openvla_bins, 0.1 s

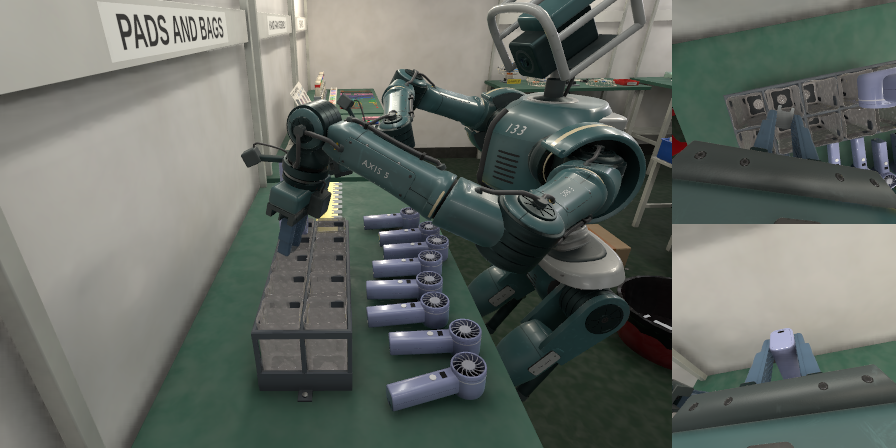R -88 -114 775, -96 24 14, 1 -45 89, 29. L -77 32 667, -23 81 54, 42 -42 81, 22. Base. Camera 1351, -2 -89 -45

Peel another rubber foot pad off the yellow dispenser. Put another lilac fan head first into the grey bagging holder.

128 128 128 128 128 128 47 128 128 128 128 128 128 36 128 128 128
